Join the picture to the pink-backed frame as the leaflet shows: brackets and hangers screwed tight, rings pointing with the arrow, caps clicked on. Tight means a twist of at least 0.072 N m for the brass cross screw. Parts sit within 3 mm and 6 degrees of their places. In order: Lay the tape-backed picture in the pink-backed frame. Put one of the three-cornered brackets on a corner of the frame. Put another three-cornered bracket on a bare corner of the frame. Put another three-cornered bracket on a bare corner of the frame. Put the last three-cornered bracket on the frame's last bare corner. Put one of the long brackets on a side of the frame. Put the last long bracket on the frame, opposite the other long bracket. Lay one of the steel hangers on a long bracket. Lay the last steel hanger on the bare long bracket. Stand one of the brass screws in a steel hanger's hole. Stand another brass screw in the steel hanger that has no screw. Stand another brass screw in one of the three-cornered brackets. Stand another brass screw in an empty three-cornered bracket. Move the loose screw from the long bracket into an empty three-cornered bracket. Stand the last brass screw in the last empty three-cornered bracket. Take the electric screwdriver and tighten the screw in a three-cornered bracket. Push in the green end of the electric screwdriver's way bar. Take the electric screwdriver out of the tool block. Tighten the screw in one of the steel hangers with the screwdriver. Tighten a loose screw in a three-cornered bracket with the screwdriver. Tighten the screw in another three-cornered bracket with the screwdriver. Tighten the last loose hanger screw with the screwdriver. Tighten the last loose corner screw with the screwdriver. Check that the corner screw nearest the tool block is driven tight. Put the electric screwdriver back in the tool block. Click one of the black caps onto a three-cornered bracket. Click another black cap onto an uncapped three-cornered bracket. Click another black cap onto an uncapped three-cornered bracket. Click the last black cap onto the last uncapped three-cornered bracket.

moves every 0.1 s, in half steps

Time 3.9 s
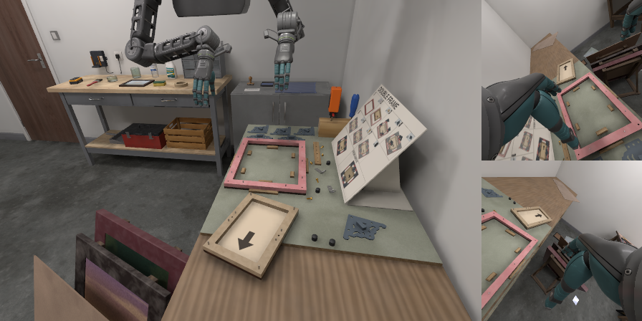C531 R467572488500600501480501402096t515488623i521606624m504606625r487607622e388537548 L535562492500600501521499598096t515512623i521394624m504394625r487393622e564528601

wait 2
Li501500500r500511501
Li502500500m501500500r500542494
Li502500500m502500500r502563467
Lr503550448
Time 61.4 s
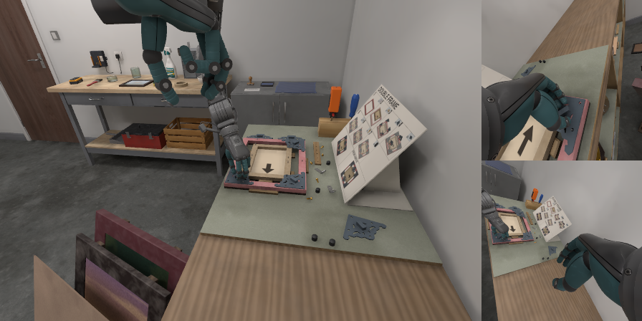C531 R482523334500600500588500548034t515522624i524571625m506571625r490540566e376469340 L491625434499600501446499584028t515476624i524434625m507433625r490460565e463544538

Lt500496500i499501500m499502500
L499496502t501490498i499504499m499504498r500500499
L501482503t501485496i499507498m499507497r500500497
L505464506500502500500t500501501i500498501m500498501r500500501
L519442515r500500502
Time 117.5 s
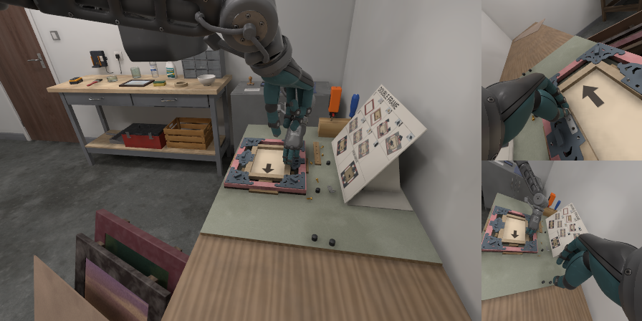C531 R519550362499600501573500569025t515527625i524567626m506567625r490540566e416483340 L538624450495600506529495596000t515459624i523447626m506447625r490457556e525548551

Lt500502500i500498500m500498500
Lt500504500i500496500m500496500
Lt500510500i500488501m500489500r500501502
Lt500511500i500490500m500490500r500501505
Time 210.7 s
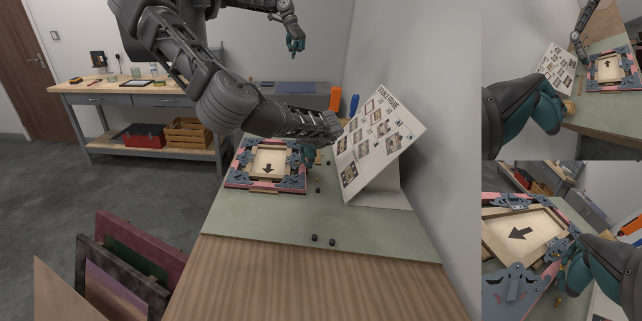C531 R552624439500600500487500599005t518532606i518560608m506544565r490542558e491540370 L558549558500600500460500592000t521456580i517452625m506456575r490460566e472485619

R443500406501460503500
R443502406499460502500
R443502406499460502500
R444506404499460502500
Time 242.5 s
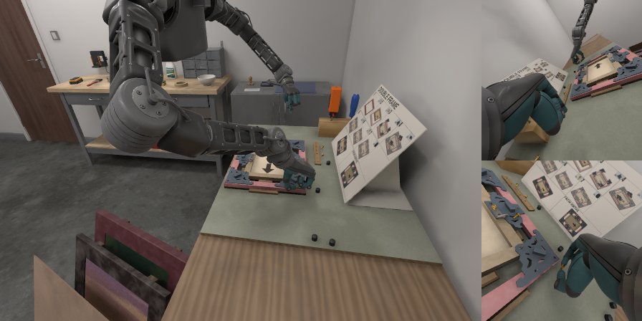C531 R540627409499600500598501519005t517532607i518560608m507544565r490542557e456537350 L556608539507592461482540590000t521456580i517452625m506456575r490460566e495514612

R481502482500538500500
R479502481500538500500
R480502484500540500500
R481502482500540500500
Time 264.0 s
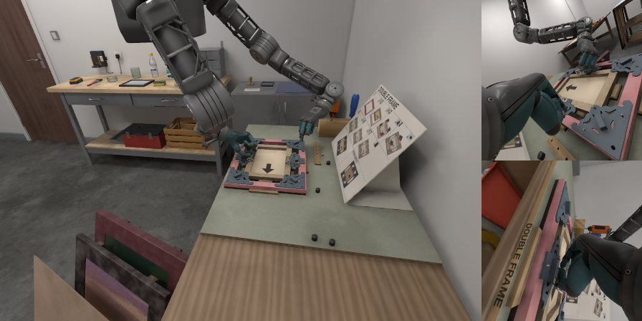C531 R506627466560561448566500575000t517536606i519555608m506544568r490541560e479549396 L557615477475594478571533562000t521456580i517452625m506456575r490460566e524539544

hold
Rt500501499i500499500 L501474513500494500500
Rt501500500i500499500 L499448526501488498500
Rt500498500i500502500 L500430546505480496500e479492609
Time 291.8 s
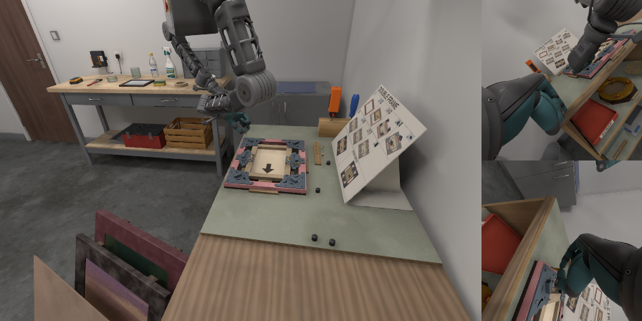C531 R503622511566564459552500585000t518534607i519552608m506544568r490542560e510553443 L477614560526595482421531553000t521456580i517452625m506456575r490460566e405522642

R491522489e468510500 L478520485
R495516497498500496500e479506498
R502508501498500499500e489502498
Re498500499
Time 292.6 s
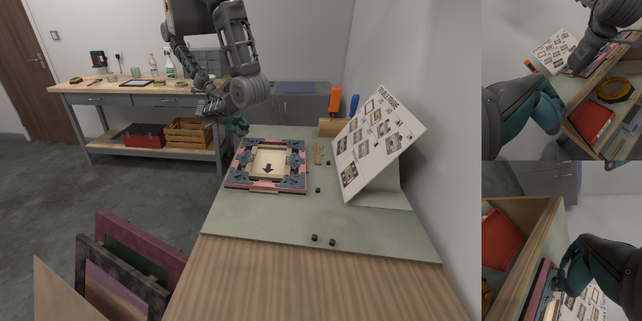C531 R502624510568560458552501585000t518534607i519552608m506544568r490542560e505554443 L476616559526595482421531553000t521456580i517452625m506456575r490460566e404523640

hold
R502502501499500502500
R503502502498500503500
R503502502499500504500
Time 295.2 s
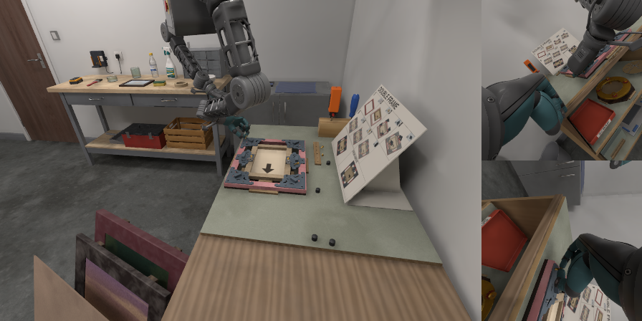C531 R502626510566562457552503585000t518534607i519552608m506544568r490542560e505554443 L476616559526595482421531553000t521456580i517452625m506456575r490460566e404523640

R498502499
R498502499
R497502498
hold
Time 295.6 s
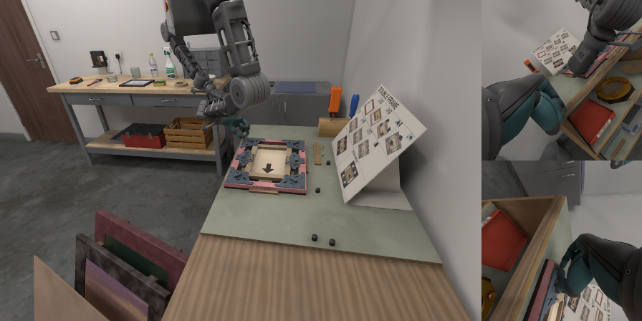C531 R502627510566562458552503585000t518534607i519552608m506544568r490542560e505554443 L476616559526595482421531553000t521456580i517452625m506456575r490460566e404523640

hold
hold
hold
hold
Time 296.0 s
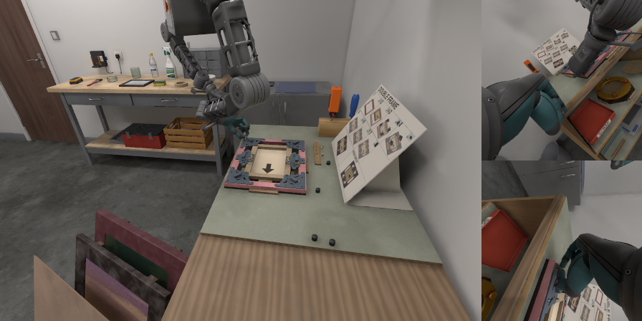C531 R502627510566562458552503585000t518534607i519553609m506544568r490542560e505554443 L476616559526595482421531553000t521456580i517452625m506456575r490460566e404523640

Rt500501500i500498499
Rt499500500i500499500
Rt500498500i500502500
Rt500496500i500505500
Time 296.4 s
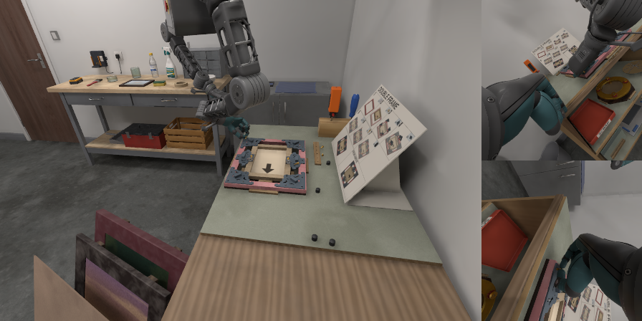C531 R502627510566562458552503585000t518534607i519553609m506544568r490542560e505554443 L476616559526595482421531553000t521456580i517452625m506456575r490460566e404523640

Rt500495501i499510499m500500502r500499501
Rt500499500i499508499m500500504r500499504
Rt500502499i499504499m500500505r500499504
Rm500500504r500499504
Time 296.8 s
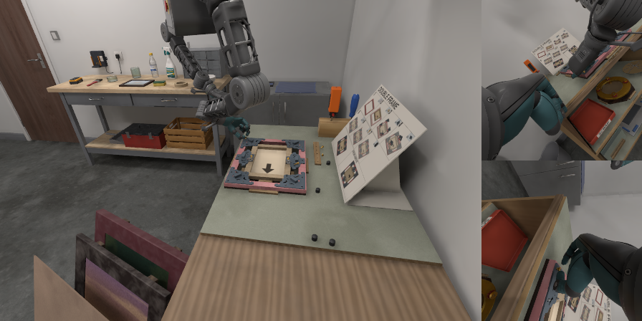C531 R502627510566562457552503585007t518531607i518562608m506543571r490541563e505554443 L476616559526595482421531553000t521456580i517452625m506456575r490460566e404523640

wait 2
Rm500500501
hold
R506494499
R513482495501500503500
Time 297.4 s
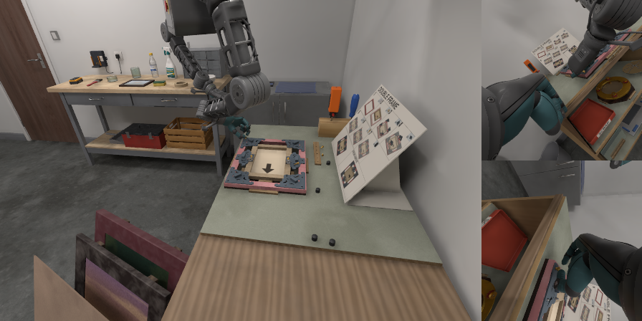C531 R502626510566562458552503585005t518533606i518562608m506543574r490540565e505554443 L476616559526595482421531553000t521456580i517452625m506456575r490460566e404523640

R533472486503498507500
R558468474508494513500
R584474462512490518500
R599482454515488525500e577414412
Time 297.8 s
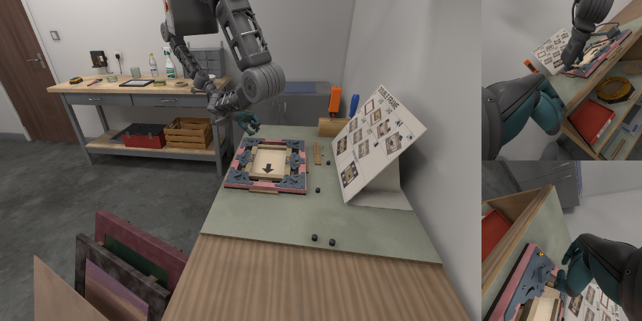C531 R515621504561571465547503588005t518533606i518562608m506543574r490540565e514546431 L476616559526595482421531553000t521456580i517452625m506456575r490460566e404523640

R606488454517488528500e572398411
R609492453517488531500
R607496452516486533500
R609498450515486532500
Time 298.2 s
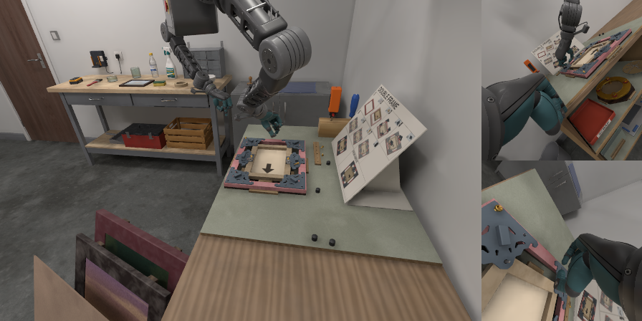C531 R537620495545586479538503592005t518532606i518562608m506543574r490540565e526525414 L476616559526595482421531553000t521456580i517452625m506456575r490460566e404523640

R610502452514486533500
R607506452514486533500
R607508452514486533500
R606512454512486535500
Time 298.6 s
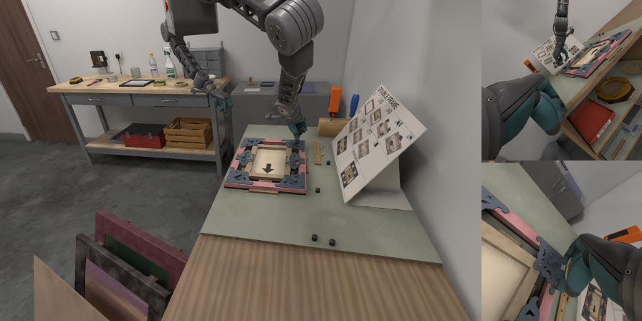C531 R559622485525596490529502596005t518532606i518562608m506543574r490540565e529509406 L476616559526595482421531553000t521456580i517452625m506456575r490460566e404523640

R607518457512488535500
R605526460512488532500
R591532462510488528500e569490566
R572536469506492523500e549512563
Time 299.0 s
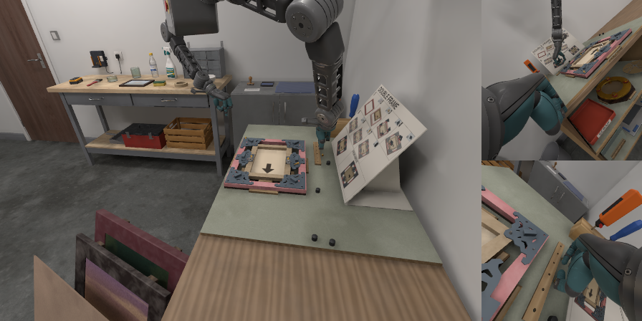C531 R578628477505600499520500598005t518532606i518562608m506543574r490540565e542503415 L476616559526595483421531553000t521456580i517452625m506456575r490460566e403523640

R542532480503494517500e527522545
R517518492
hold
hold
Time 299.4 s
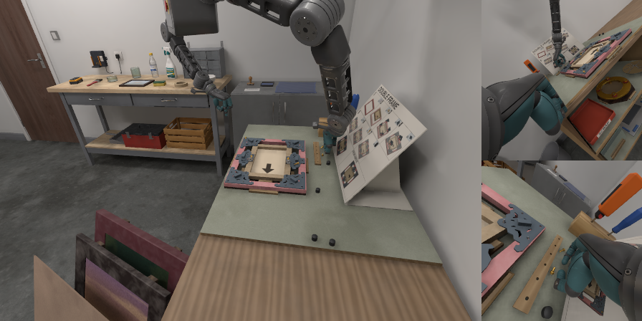C531 R582631475499600500519500598005t518532606i518562608m506543574r490540565e545506421 L476616559526595482421531553000t521456580i517452625m506456575r490460566e404523640

hold
hold
R498502499t499494501i499505500
R498504499
R496506499
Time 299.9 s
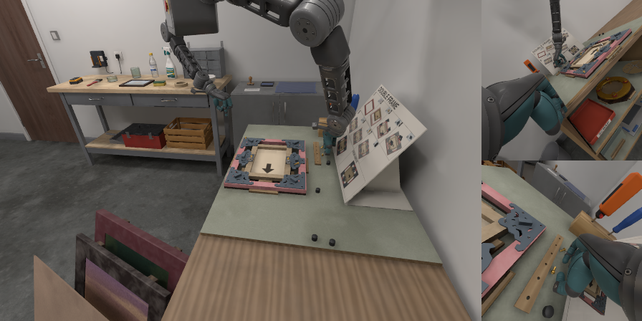C531 R582631475500600500519500598012t517527607i517567608m506543574r490540565e545507421 L476616559526595482421531553000t521456580i517452625m506456575r490460566e404523640

R494508501t500498500
R493508500
R494508501
R494508501
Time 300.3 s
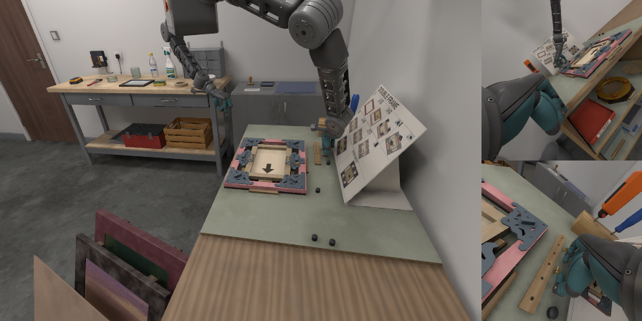C531 R580633475500600500519500598014t517526607i517567608m506543574r490540565e545508421 L476616559526595482421531553000t521456580i517452625m506456575r490460566e404523640

R494510501
R496510499498500499500
R497508501
R499508502
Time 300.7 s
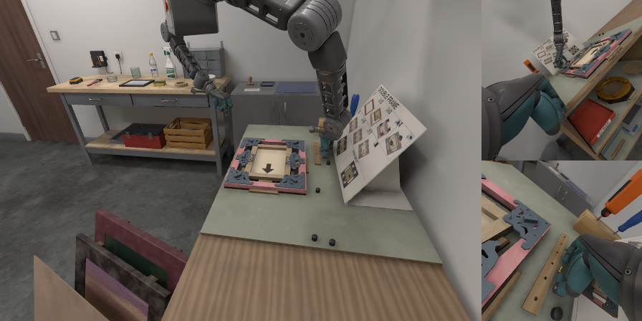C531 R580635475500600499519501598014t517526607i517567608m506543574r490540565e544509421 L476616559526595482421531553000t521456580i517452625m506456575r490460566e404523640

R500508500
R500508500
R500508500
R500508500
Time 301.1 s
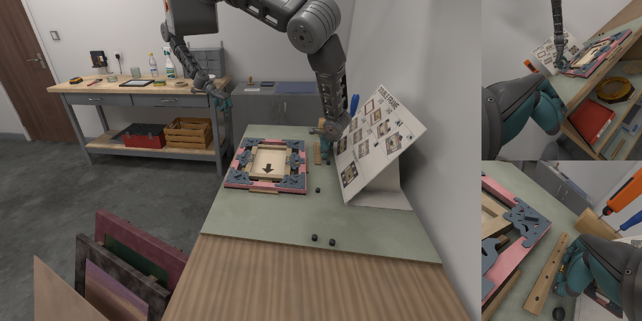C531 R580636475500600499519501598014t517526606i517567607m506543574r490540565e544511422 L476616559526595482421531553000t521456580i517452625m506456575r490460566e404523640

R500500500
Ri500501501
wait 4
Rt500503500i500498501
Rt500505500i500495501
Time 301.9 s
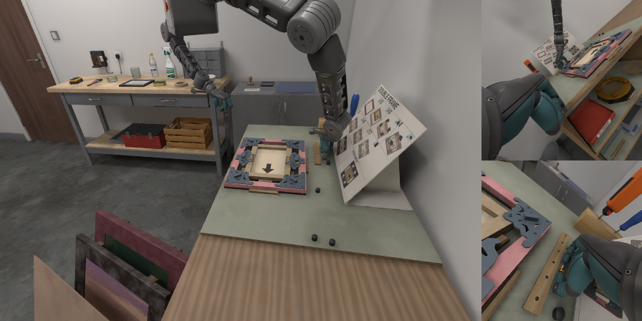C531 R580636475500600499519501598013t517527607i517567608m506543574r490540565e544511422 L476616559526595482421531553000t521456580i517452625m506456575r490460566e404523640

Ri500495500
Rt500503500i500495500
Ri501495500
Rt500502500i501495500
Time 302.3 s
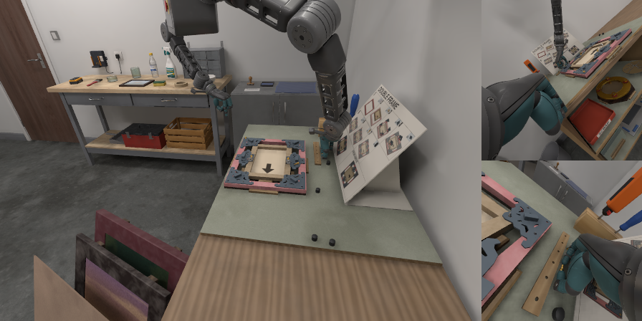C531 R580636475500600499519501598006t517531607i518562608m506543574r490540565e544511422 L476616559526595482421531553000t521456580i517452625m506456575r490460566e404523640

Rt500501500i500499500
Rt500500499i500498499m500500499
Rt501502498i501497498m500500497r500500497
R498502499i501496498
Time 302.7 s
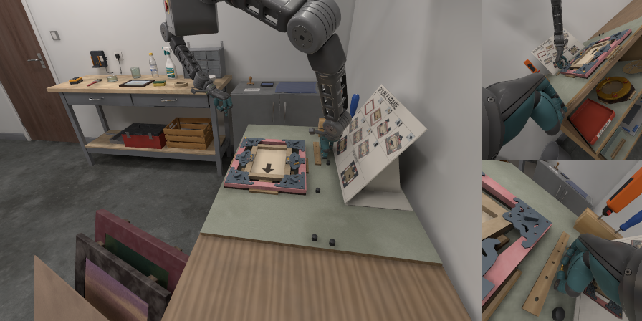C531 R580636475500600499519501598005t517531606i518560608m506543573r490540565e544511422 L476616559526595482421531553000t521456580i517452625m506456575r490460566e404523640

Rt501504498i501496498m500500497
Rm500500497r500500497
R500502500m500500497
Rm500500497r500501497
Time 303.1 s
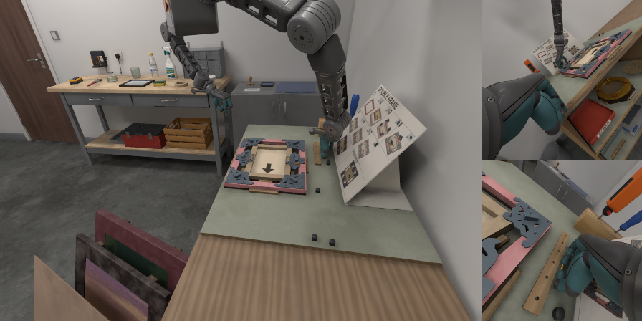C531 R580636475500600499519501598005t518532606i519561607m507544569r490540561e544511422 L476616559526595482421531553000t521456580i517452625m506456575r490460566e404523640

hold
Ri500495499m500500497r500501498
hold
hold
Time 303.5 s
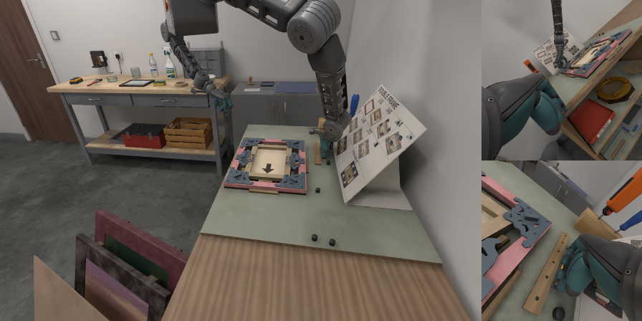C531 R580636475500600499519501598005t518532606i518560608m507544565r490541558e544511422 L476616559526595482421531553000t521456580i517452625m506456575r490460566e404523640

R500496500m500501499r500501499
R500490500
R500484500
R500480500
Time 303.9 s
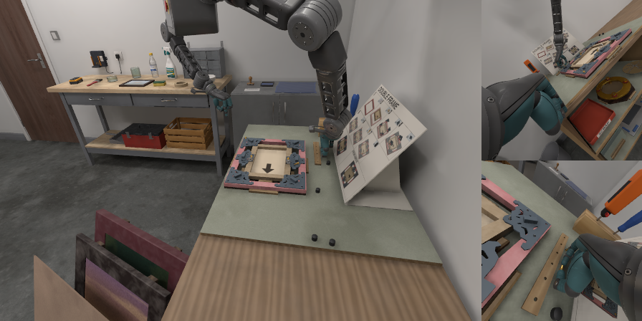C531 R580634475500600499519501598005t518532606i518561609m507544564r490542557e544509421 L476616559526595482421531553000t521456580i517452625m506456575r490460566e404523640

R500478500
R499478502
R490476510499496502500
R479474524499492502500
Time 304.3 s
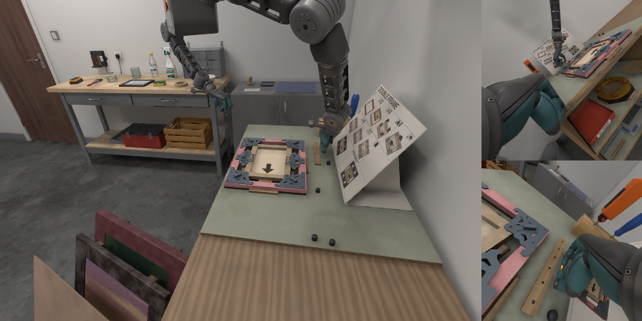C531 R578629477500600499517501599005t518532606i518561609m507544564r490542557e545505420 L476616559526595482421531553000t521456580i517452625m506456575r490460566e404523640

R462474545500484500500t499502499i501495497
R442478560502476501500
R431484574502468501500
R427490579500464500500
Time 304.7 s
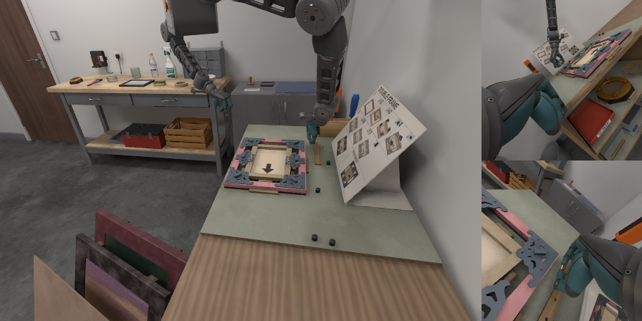C531 R567625489500600499499501600005t518532607i518560608m507544564r490542557e549501422 L476616559526595482421531553000t521456580i517452625m506456575r490460566e404523640

R427494579500462500500
R427496579500462500500
R427498579501462503500
R426500580501462503500
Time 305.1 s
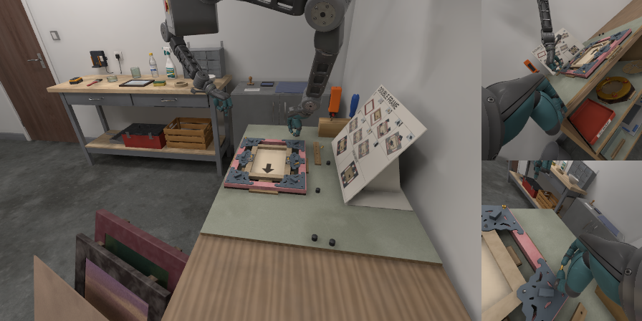C531 R551624506499600499472500596005t518532607i518560608m507544564r490542557e556500435 L476616559526595483421531553000t521456580i517452625m506456575r490460566e404523640

R426502580500464500500
R424502579500464500500
R426504578500462500500
R427508579500462500500
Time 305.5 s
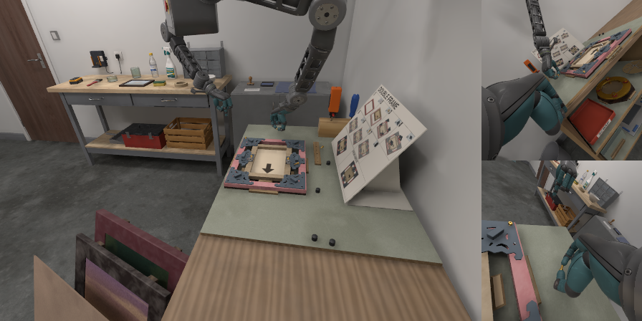C531 R536625522500600499447501585005t518532607i518560608m507544564r490542557e561500454 L476616559526595483421531553000t521456580i517452625m506456575r490460566e404523640

R431514574500466500500
R435520567501470503500
R453526548499480502500
R470526530500488500500
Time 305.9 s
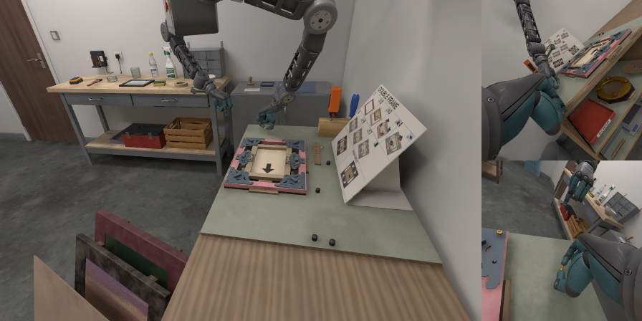C531 R525629535499600499432500574005t518532607i518560608m507545564r490542557e561504474 L476616559526595483421531553000t521456580i517452625m506456575r490460566e404523640

R487522513
R495516504
R500508500
hold
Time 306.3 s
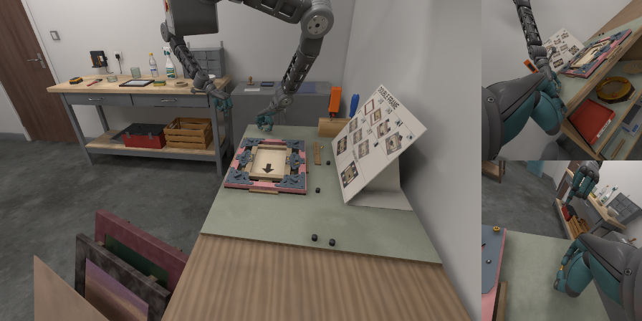C531 R523632536500600499431500573005t518532607i518560608m507545564r490542557e559508476 L476616559526595482421531553000t521456580i517452625m506456575r490460566e404523640

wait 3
R500502500
R502504501
R502508501
R502510501
